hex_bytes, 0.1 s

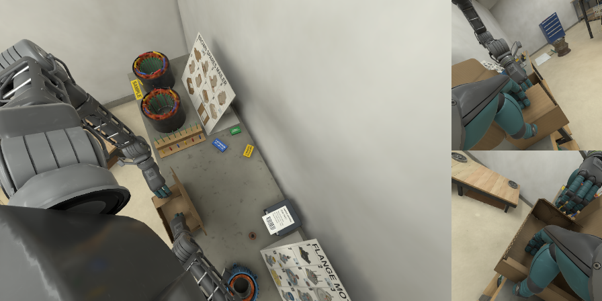R -192 909 -19, 5 99 -12, -51 13 85, 67, tips 15 3 124, 20 85 125, 4 86 125, -12 82 121. L -278 838 142, 13 97 -20, -50 24 83, 40, tips 15 -18 124, 21 -72 125, 4 -74 125, -13 -75 122. Base. Head 55 69. Camera 931, 0 93 36, 100 0 0

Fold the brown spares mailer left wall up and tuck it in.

80080080080080080051C8008008008008008008008008008008008008047F18747348038048E3800800800800800800800800800800800800800800800800800
